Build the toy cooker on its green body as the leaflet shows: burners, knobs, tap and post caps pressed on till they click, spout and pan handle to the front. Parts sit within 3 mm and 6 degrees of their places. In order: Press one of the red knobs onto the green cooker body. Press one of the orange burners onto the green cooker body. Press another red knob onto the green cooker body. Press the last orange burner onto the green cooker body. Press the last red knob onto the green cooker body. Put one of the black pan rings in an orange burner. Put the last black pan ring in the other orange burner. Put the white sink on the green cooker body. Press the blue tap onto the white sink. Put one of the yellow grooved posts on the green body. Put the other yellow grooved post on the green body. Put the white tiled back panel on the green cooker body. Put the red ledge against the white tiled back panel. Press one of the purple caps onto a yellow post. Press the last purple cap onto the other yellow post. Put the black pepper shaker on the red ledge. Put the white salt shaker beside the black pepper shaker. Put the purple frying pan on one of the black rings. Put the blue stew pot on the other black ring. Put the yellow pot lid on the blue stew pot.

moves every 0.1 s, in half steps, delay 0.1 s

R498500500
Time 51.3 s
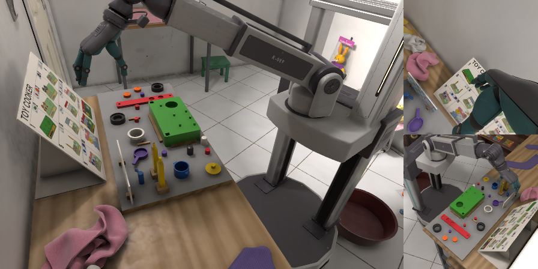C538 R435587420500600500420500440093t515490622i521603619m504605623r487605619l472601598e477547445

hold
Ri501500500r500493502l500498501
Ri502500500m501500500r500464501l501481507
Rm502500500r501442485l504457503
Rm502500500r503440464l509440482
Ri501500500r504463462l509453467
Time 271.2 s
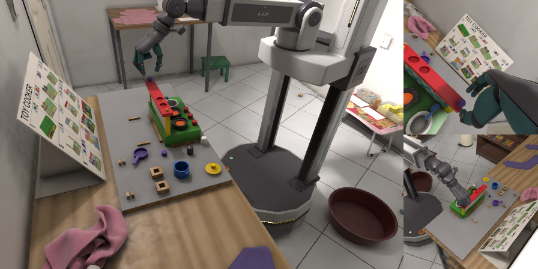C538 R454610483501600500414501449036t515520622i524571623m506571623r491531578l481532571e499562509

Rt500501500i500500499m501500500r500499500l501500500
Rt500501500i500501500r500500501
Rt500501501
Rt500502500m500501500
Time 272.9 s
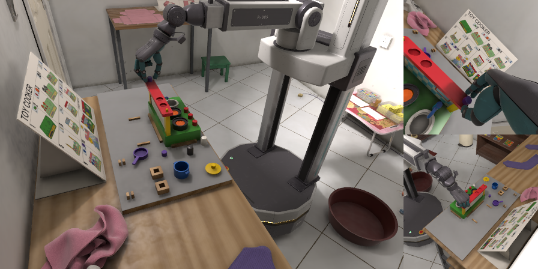C538 R454617483500600500414500449023t515528622i523566623m507567623r491531579l481532571e499568509

Rt500504500i500494499m500495500
Rt500504500m500495500
Rt500504500m500495500
Rt500499500i500502500m500495500
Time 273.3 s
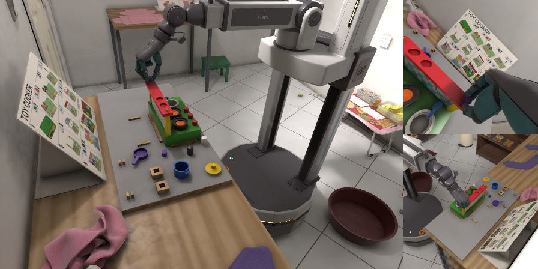C538 R454617483500600500414500449014t515532622i524560622m507561623r491531579l481532571e499568509

Rt500502500i500499500m500499500r500500499
Rt500508497i500497499m499498498r500500498l501500499
Rt501512496i499494499m499496498r500499496l502499496
Rt501509497i499496499m500496498r500499496
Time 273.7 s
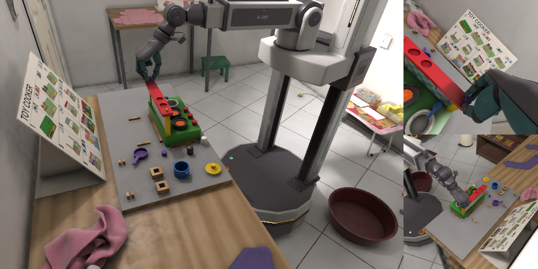C538 R454617483500600500414500449012t515533622i524560622m506559623r491531577l482532570e499568509

Rt501508497i499495499m500495498r500499496l502499496
Ri499494499r500499496l502500496
Rt501509497r500499496l502500496
Rr500499496l501499496
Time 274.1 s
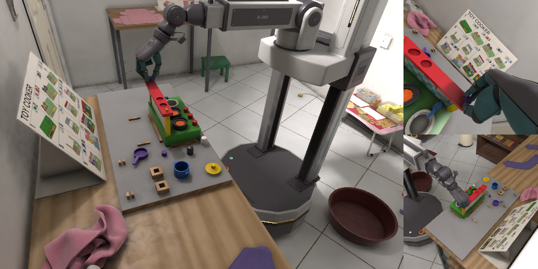C538 R454617483500600500414500449011t515533621i524559622m506559623r492530573l483531564e499568509

Rt501510497r500499496l500499496
Rr500499496l500500497
Rt501511497r500499496
Rr500500496l501501498
Rm500495498r500500496
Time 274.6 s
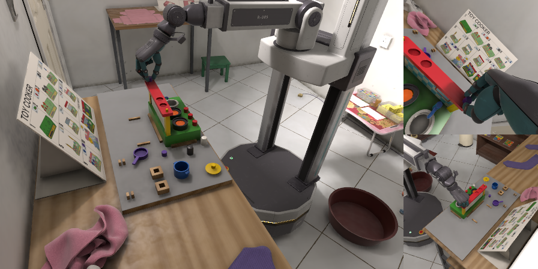C538 R454617483500600500414500449011t515533622i524559622m506559623r492528568l483530559e499568509

Rt502511496l500501499
Ri499495499r500500497
Rt502512496i499494499r500500497
R498496500
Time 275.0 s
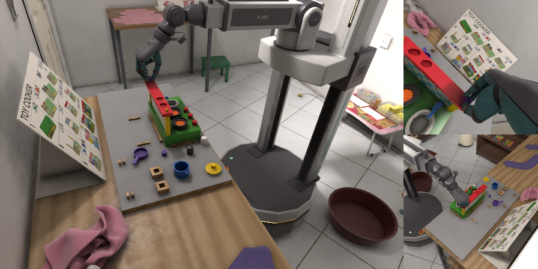C538 R454617483500600500414500449010t515533622i524559622m506559623r492528565l483531557e499568509

R498492500
Rm500494497
Rt501513495
hold
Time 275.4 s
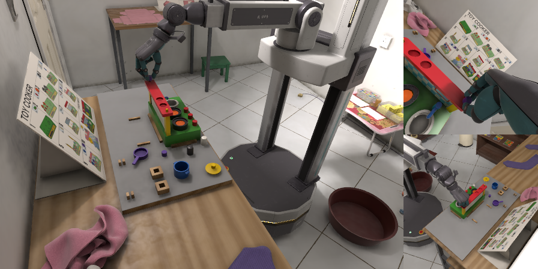C538 R454616483500600500414500449010t515533622i524559622m507558622r492528564l483531557e499567509

hold
R498484500t502516494i498492498m499493497
R498472500m499492497
R498478500t503517494i498491498
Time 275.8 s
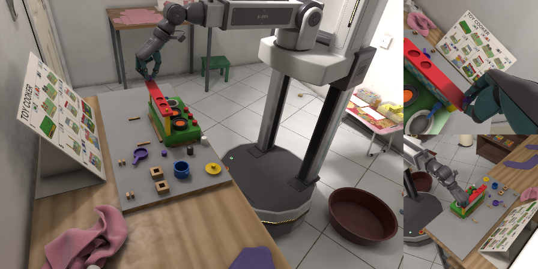C538 R454615483500600500414500449010t515534622i524559622m507559622r492528564l483531557e499566510

hold
hold
hold
R500504498
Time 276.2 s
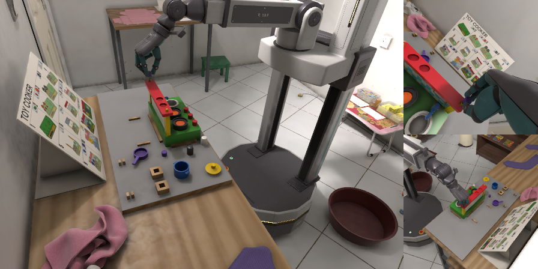C538 R454612483500600500414500449010t515534622i523559622m506558623r492528564l483531557e499564510

R500508498
R498512500
R498512500
R498512500
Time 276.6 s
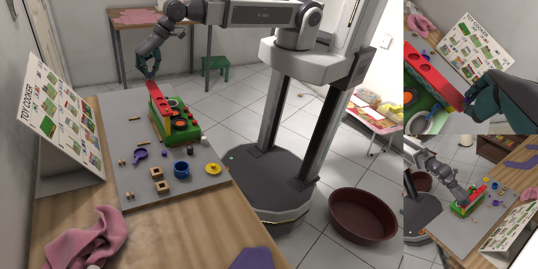C538 R454613483500600500414500449010t515534622i523559622m506558623r492528564l483531557e499565509

R498512500
R498512500
R498512500
hold
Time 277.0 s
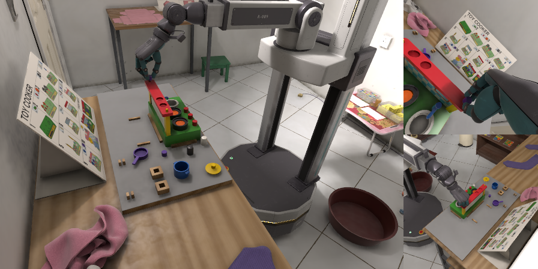C538 R454616483500600500414500449010t515534622i523559622m506558623r492528564l483531557e499567509

hold
hold
R500502500t502521491i498489497m499491496
R500506500t502522490m499490495
R500510500
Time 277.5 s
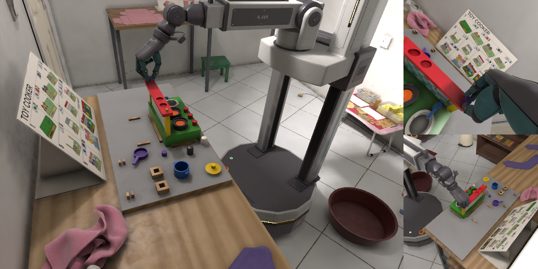C538 R454617483500600500414500449010t515534622i523558622m506558622r492528564l483531557e499568509

R500512500
R500512500
hold
R496502500
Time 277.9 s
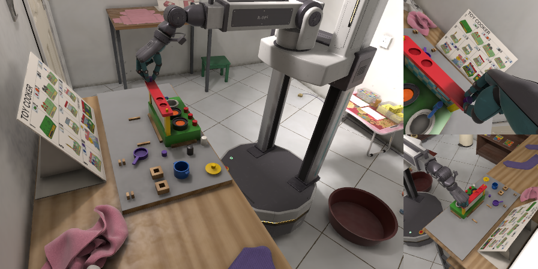C538 R454617483499600500414499449009t514534621i523558622m505558622r492528564l483531557e500569510

hold
R498504500
hold
hold
